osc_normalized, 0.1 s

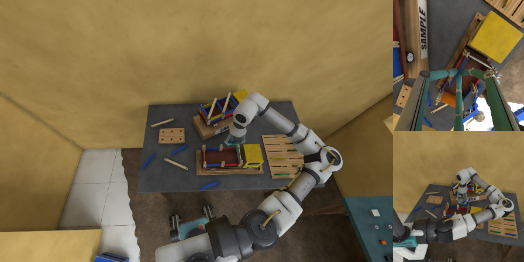R 444 -315 975, 2 0 -100, -97 23 -2, 1, tips 0 -8 199, 4 4 199, -5 4 199. Base. Camera 104 -27 1812, 48 -12 -87, -26 -97 0

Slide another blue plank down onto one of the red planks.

[0.001, 0.000, -0.010, 0.000, 0.000, 0.000, 0.99, 0.000, 0.000, 0.000, 0.000, 0.000, 0.000, 0.000, 0.000, 0.000, 0.000, 0.000, 0.000]
